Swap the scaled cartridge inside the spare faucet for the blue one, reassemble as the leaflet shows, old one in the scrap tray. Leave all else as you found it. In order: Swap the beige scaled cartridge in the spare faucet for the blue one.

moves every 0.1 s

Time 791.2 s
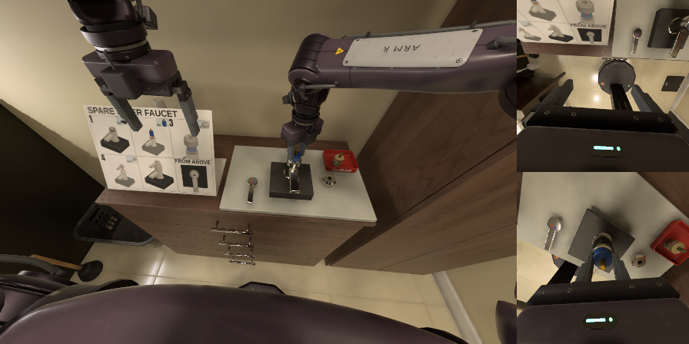C551 R532605353500600500586500551034e576517295 L456557324500600500599500487110e409491263

hold
R500500499501500500534
hold
R501500498500500500500
hold
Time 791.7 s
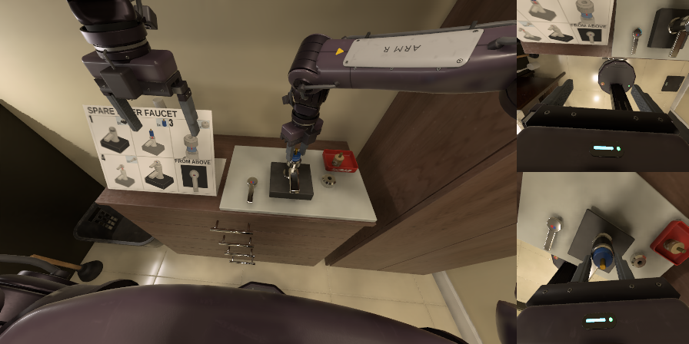C551 R531605353500600500586500551051e576517294 L456557324500600500599500487110e409491263

hold
R500499499
hold
R501495498
R501488498
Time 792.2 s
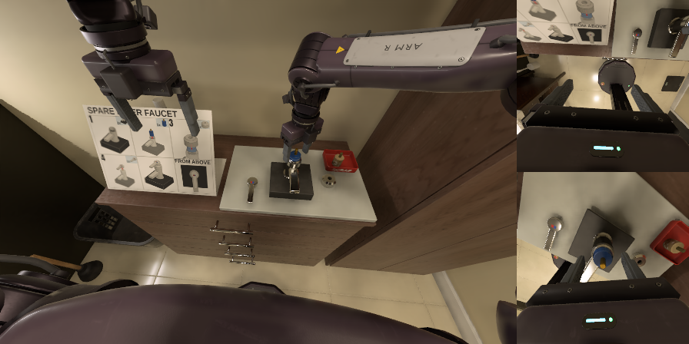C551 R531604353500600500586500551068e576516294 L456557324500600500599500487110e409491263

R501476499
R502465499e492482490
R516467497e498478485
R534477495e511484484
R546488495
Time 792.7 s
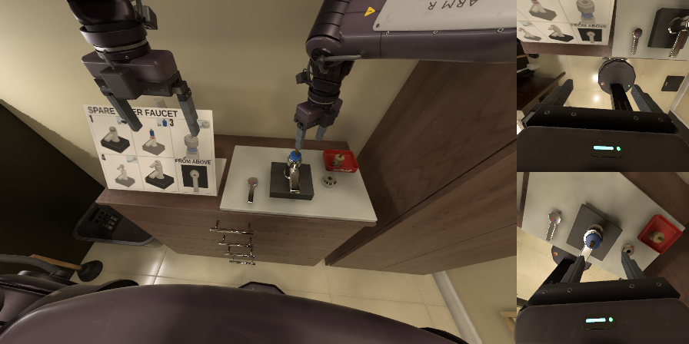C551 R541589352500600500586499551068e578508288 L456557324500600500599500487110e409491263

R550497495
R549507495
R545516495
R536528496
R527538496
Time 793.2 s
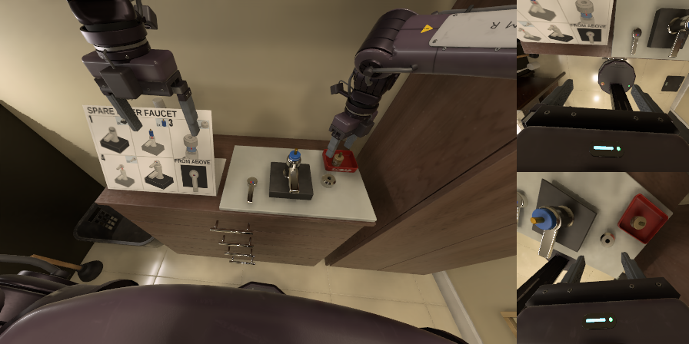C551 R564599350500600500586500551068e592510282 L456557324500600500599500487110e409491263

R517544498e516526509
R508547498e514531513
R503546499e511533514
R501543499
R500532499
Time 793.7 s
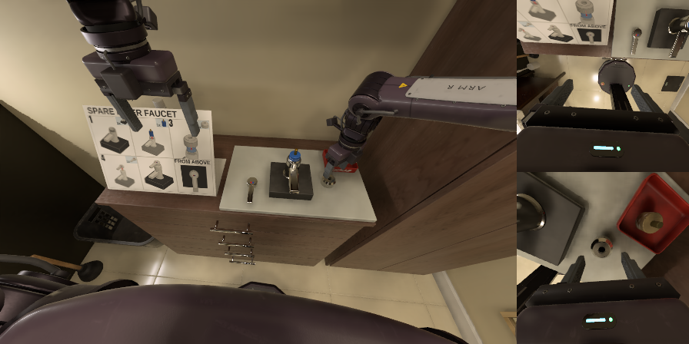C551 R568624350500600499586500551068e599525287 L456557324500600500599500487110e408491263

R499519498e503518506
R499509498e503515504
hold
hold
hold
